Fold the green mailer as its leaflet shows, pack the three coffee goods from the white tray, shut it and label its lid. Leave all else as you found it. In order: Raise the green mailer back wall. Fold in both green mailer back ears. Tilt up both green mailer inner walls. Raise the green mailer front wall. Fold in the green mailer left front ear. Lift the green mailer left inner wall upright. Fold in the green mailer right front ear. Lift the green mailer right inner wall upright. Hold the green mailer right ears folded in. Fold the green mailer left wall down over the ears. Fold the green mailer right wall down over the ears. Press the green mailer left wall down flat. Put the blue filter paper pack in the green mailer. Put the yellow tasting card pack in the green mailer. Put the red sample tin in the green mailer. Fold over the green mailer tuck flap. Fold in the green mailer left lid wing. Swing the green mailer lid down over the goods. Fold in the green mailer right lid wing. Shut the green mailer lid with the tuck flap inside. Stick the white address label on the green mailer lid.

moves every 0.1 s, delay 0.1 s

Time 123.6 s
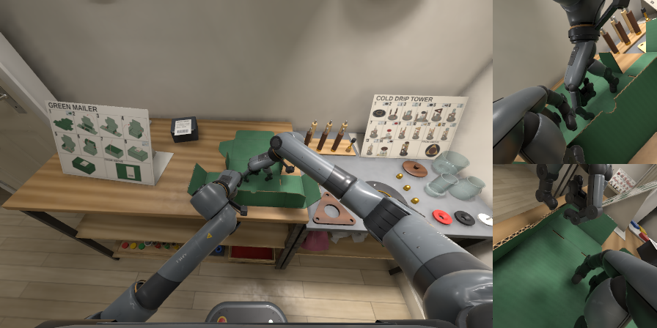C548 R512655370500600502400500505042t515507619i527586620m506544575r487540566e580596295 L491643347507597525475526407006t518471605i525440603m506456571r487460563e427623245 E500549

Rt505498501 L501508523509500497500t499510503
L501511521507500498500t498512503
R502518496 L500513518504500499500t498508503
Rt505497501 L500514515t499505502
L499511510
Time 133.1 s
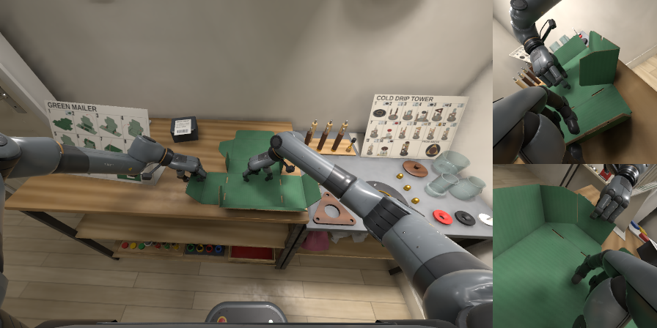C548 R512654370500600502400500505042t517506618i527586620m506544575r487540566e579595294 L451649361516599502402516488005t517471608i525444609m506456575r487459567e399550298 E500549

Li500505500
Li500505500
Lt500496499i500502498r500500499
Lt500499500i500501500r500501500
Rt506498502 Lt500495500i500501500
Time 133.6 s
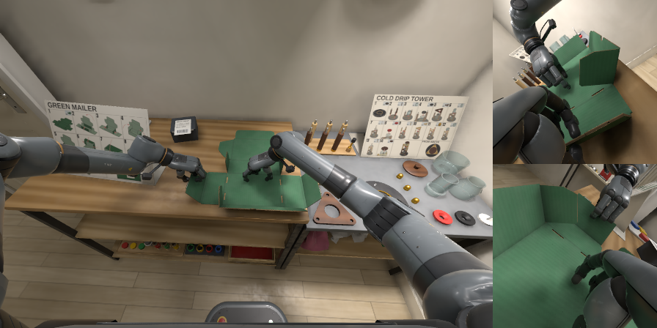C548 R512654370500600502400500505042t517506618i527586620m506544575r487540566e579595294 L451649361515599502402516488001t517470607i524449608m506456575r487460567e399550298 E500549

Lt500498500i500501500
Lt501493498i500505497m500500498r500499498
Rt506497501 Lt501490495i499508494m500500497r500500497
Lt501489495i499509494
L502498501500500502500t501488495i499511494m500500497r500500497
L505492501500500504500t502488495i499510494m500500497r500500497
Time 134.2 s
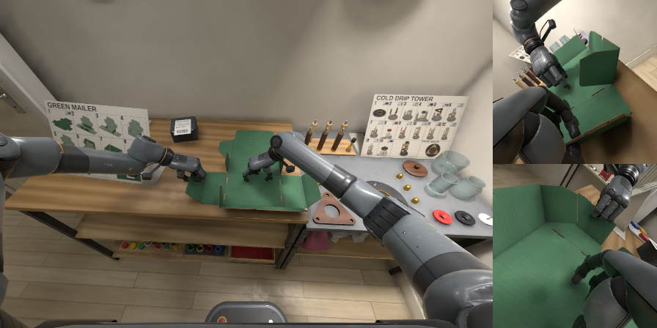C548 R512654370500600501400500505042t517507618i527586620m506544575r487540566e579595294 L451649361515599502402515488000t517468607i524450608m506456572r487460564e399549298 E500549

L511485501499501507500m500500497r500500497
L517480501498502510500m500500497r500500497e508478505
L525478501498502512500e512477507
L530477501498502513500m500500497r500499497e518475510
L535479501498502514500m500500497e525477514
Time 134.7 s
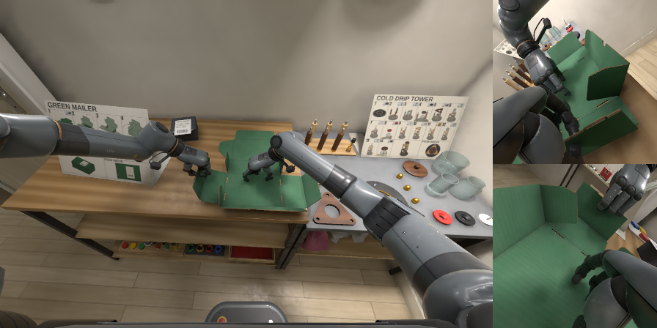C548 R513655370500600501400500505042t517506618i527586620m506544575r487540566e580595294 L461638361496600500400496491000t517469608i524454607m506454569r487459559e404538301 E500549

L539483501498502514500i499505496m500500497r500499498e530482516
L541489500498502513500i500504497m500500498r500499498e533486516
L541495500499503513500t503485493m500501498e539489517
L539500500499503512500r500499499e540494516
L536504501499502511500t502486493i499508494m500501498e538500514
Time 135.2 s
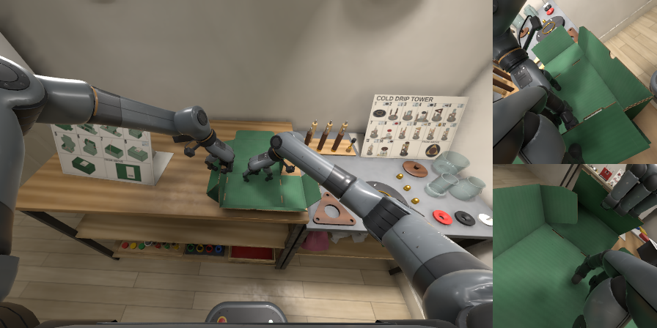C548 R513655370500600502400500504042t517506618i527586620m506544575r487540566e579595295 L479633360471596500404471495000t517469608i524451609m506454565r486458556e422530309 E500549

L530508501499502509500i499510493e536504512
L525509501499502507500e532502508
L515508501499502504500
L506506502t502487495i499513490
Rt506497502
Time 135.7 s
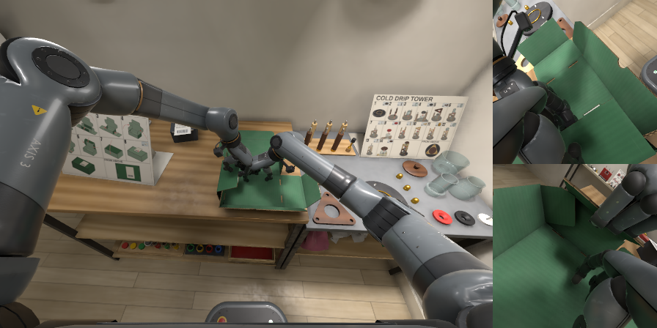C548 R512655370500600502400500504042t517507618i527586620m506544575r487540566e579595295 L489634359460592500408460498001t517469607i524448611m506455564r486457556e435530313 E500549

hold
hold
L501503502t501489497i499512492
L501502502t501495499i500505497
L501499502t500501500i500500501
L501494502i500499500
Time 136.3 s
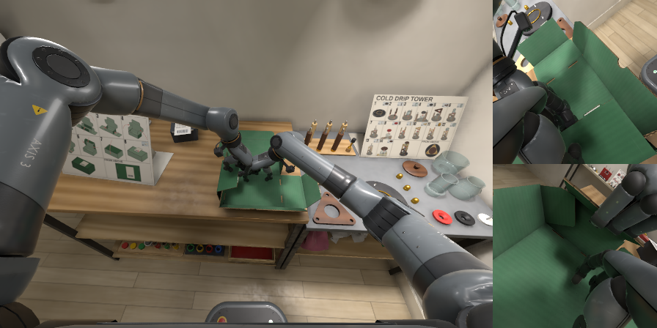C548 R512655370500600502400500505042t517507618i527586620m506544575r487540566e579595295 L489634359460592500408460498002t517470608i524448611m506455563r486457556e435530313 E500549

Rt506498501 L501479502499499499500
R502518494t506495504i500501502 L503464503500498498500
R502515495t506495504 L507466503501493494500t500502500i500498500
R502513496t506494505i500502504 L512476503502486489500i501493499m500501505r500502504
R503510497t507492505i500503504 L516486504503481485500t500507501i501488499m500500506r500501505
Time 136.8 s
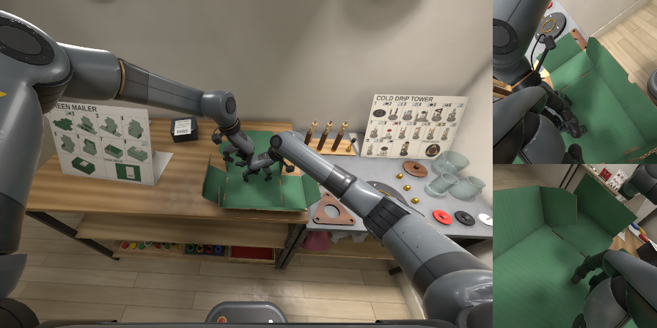C548 R512654370500600501400500504043t517506621i527588623m506544575r487540566e579595295 L492619360469595498406469487005t517472607i525445611m506455564r487458557e430521309 E500549

R504507498 L519492505505479483500t500502500i500494498m500500506r500501505
R506504498499501504500t507490501i500503501 L520495504505479482500t501506500i501493499m500500506r500501506
R508499499500502504500t503492499 L520495502505480483500t500504500i500495500m500501505r500501505
R513485499500504505500t500494498 L515497501504484487500t500510502i501490500m500501504r500501504
R519471498501507507500t496495499 L510499500503489491500t500504500i501495500
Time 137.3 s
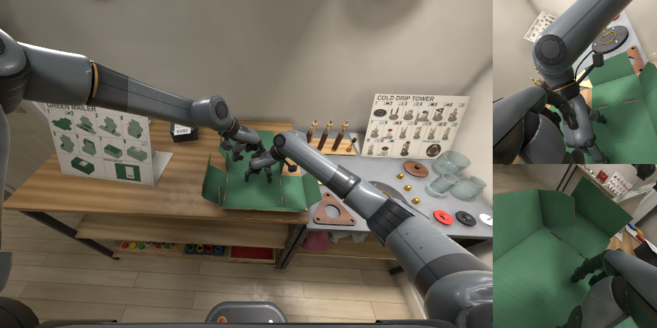C549 R515651368496600501400496507055t523496625i528592625m506544575r487540566e583595291 L503616360499600501413499451019t517480608i526433609m506456574r487460566e422520305 E500549

R526461494502511509500t495501499 L505503500501494495500t500507502i501492500r500500501
R532458490502514510500t495503500i500497499e542497470 L501507499t500503499i500496500
R537461482502515510500t497509499 L500513500t500504501i500495500
R538468474502516510500t499503500i500496500m500500499 L500518500t500503502i500495500
R535476465503518510500t500517501i499482500m500500497r500500498 L500523499t500501501
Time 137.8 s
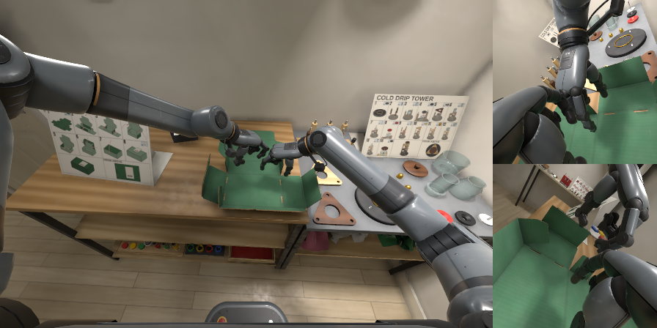C549 R531631361479597508408478531049t517501624i527589625m506544575r487540566e605595273 L504621361503600501415503447030t517487609i527424609m506456575r487460566e421524306 E500549

R530484458504518510500t500501500i500497495m500499500r500500501 L500527499i500496502
R519493450505518510500t499501497m500500501r500500501 L500531500t500501501i500497503
R508501446506518511500t500497495 L500535500t500502503i500497504
R500510447507517510500t500502495i500503500e496508417 L499538499t500503504i500497505
R496518452506515509500t501514499i499487498m500500498r500500498e483511423 L499539499i500498503
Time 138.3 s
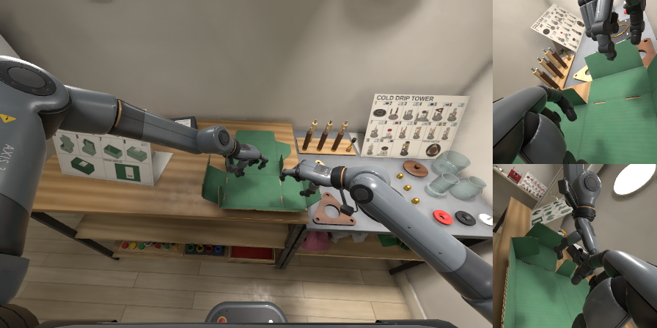C548 R539628336466590528429456555042t517506620i527586620m506544575r487540567e614596231 L504638360503600501415503447035t517489612i527418614m506456575r487460566e423537310 E500549

R497530470504509506500t500499500i500500499m500499500r500500499e483509450 L500542500t500504506i500496506
R501541489502504503500t500497498i500503499m500500501r500500501e491505481 L500543501
R505539502m500500501r500500501 L500540501i500498503
R507528507 L500532501t500501501
R505514505 L500518500
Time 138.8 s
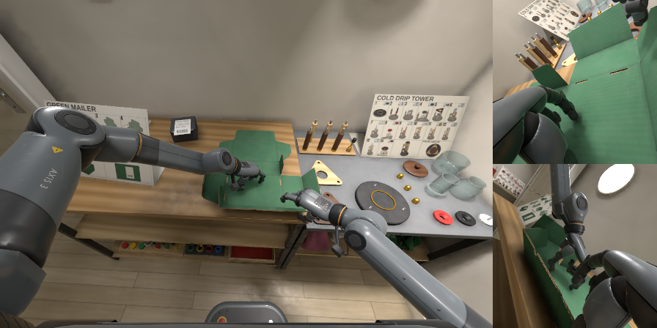C548 R539644329463587534437450559041t517507618i527585619m506544575r487540567e610598219 L505656361503600501415503447042t517494617i527414620m506456575r487460566e424553311 E500549

R502506502
Lt500500502
hold
Lt500501502
R501501503 Lt499502502
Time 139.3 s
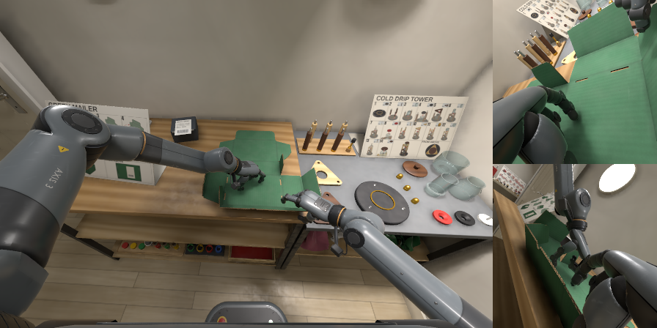C548 R540646330463587534436450559042t517506618i527586619m506544575r487540567e611598222 L504656362501600501416501446040t518492617i527414619m506456575r487460566e426553313 E500549

R502497510500496500500
R505489524499488500500e516488536 Lt499502503
R505484534499482500500e508497545
R499486535500480501500e497507547 Lt499502503
R491491531500480501500e491510548
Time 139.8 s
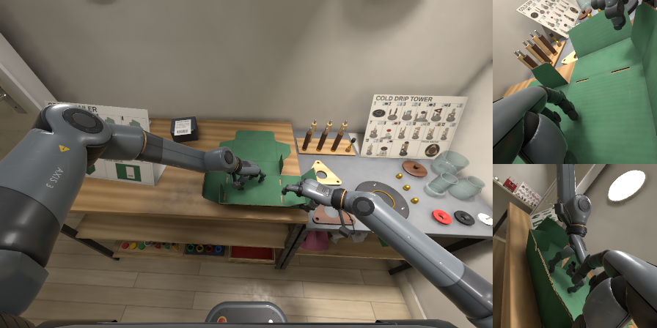C548 R541641341457587525425450543042t518506618i527586619m506544575r487540567e614597239 L504656362501600500416501446042t518494618i527414620m506456575r487460566e426552313 E500549

R483494527500480501500t499501500 L498518496t498501502
R477495519500480501500
R471495510500480500500 L497518497
R469496501499481500500
R470498493499482500500 L498518497
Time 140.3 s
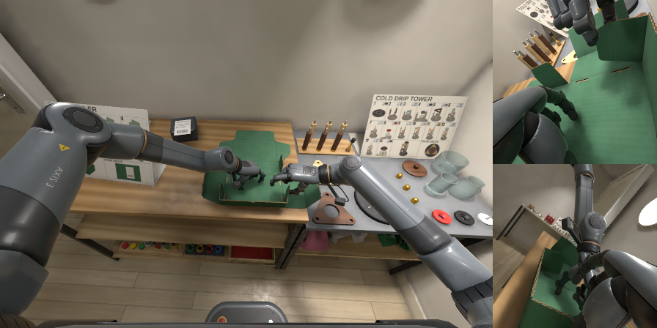C548 R528637347451587508414450513042t517506618i527586619m506544575r487540567e606601261 L504656362500600500416500446041t518493619i527414620m506456575r487460566e427552313 E500549

R473500486500483500500t500501500
R477504482500484500500 L499518497
R481507482499486500500t500502500 Lt497502501
R486508485499491500500
R491508490499495501500
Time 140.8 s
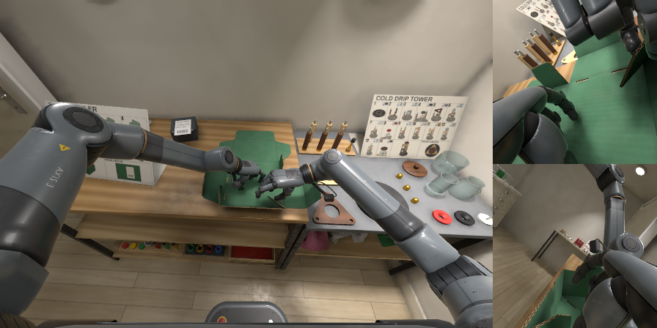C548 R518638337451587495414450491041t516507618i527586619m506544575r487540567e602602267 L504656362500600500416500446041t518493619i527414620m506456575r487460566e427552314 E500549

R495507493 Lt497503501
R498505497t501500500
Lt497503501
Rt501499500
hold
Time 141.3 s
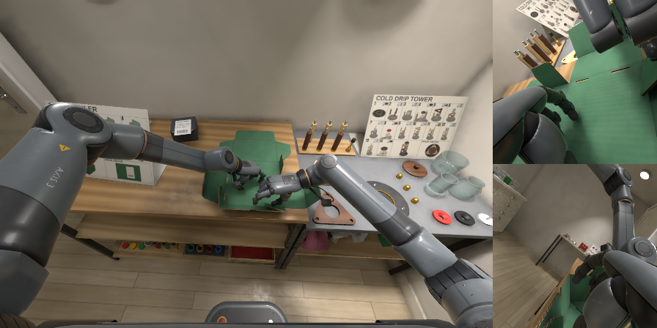C548 R516640333450586494414450489041t517507618i527586619m506544575r487540567e602603265 L504656362501600500416501446041t517493618i527414620m506456575r487460566e427552314 E500549

Rt501499500
hold
Rt501499500 Lt497503501
R499503504
R499504505
R499504505 Lt497503501
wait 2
R503482509500501499500t501499501
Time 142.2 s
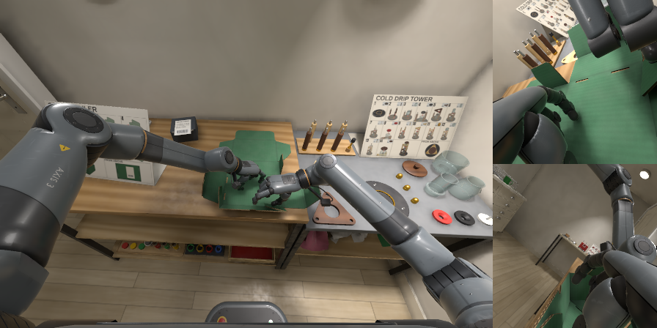C548 R516641334450586494414450489042t517507618i527586619m506544575r487540567e601603266 L504656362501600500416501446042t517494618i527414620m506456575r487460566e427552314 E500549

R506463515500503499500t500501500i500499500e511486508 Lt497503502
R512460518500505497500t500501499i500499499
R519470518499507494500t500503496i500497496
R530486519499511488500t500505493i500495493
R541501519499514483500t500505493i500496493
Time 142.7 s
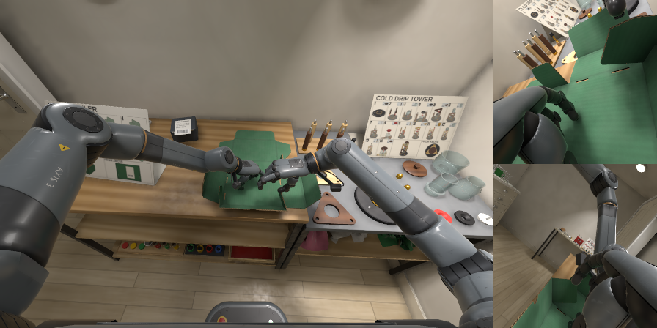C548 R523624341456590498410456497038t518508616i527583617m506544575r487540567e609594268 L504656362501600500416501446041t517493618i527414620m506456575r487460566e427552314 E500549

R549510520499513483500t500505494i500496494 L498518497
R553513522499511486500t500505496i500496497
R555514523498508490500t500505497i500495498
R555514523498505494500t500504498i500496499e507488500
R550515521499504496500t500505499i500495499
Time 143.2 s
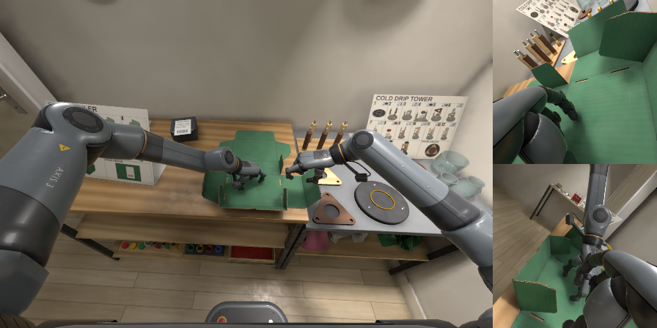C548 R552629351480598503404480517027t518516608i527576609m506544575r487540567e616586266 L504656362501600500416501446041t517493618i527414620m506456575r487460566e427552314 E500549

R543517518499503496500t500503499i500498499 Lt497504502
R530520513499502497500t500510498i499491497m500500498r500500498
R517521510500501498500t500502501i500499501m500501500r500500499
R507515506t500506499i499493498m500500499r500500499
Rt499497501i500503502m500500501r500500501
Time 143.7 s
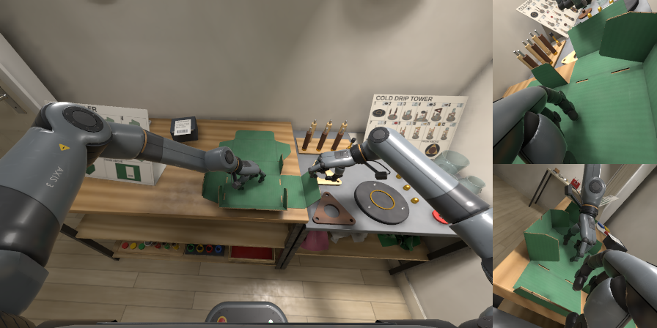C548 R569638357485599504404484521016t518524607i526569608m506544574r487540566e615586267 L504656362500600500416501446042t516494619i527414620m506456575r487460566e427552314 E500549

R500502503t500498501 Lt498503501
hold
R499504504t500501500i500498500 Lt498504501
R494513504
R488523504499501499500t500505498i499494498m500500498r500500498
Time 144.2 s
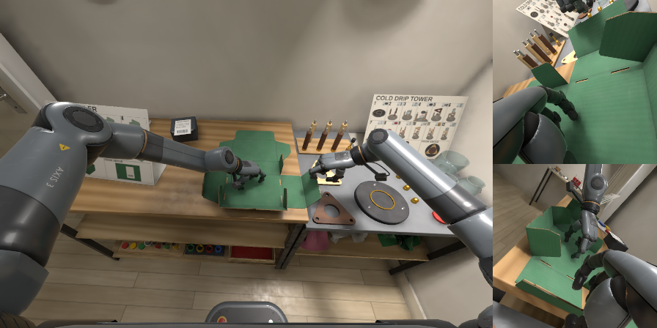C548 R569639357485599504403484521017t517523608i526570609m506544575r487540566e614587267 L504656362500600500416501446041t517493618i527414620m506456575r487460566e427552314 E500549

R486527504t500504500i500496500m500500501r500500501
R488524504t500503500i500498500m500500499r500500499
R493515503t500499501i500500501m500500501r500500501
Rt500499500i500499500
Rt501504499i500494498m500500498r500500499
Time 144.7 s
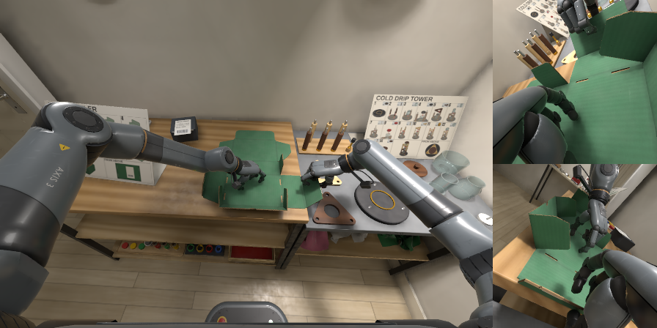C548 R564649357486599503403485522011t517527607i526565608m506544574r487540566e611591268 L504656362500600500416501446042t517494618i527414620m506456575r487460566e427552314 E500549

Rt500504500i500497500m500500501r500500501
Ri500496501m500500501
Rt500498501i500497502r500500501
Ri500496500
Rt500498500i500495500
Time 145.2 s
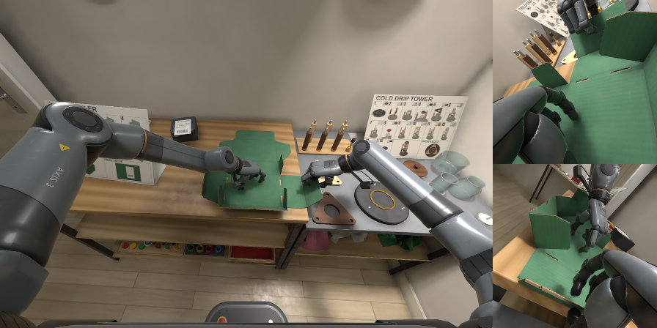C548 R564649357486599504403485522007t517528608i525559609m506544575r487540567e611591268 L504656362500600500416501446042t517494618i527414620m506456575r487460566e427552314 E500549

Ri500495500
Ri500495500
Ri500495500
Rt500503499i500498498m500500499r500500499
Rt501508498i500495497m500500497r500500497
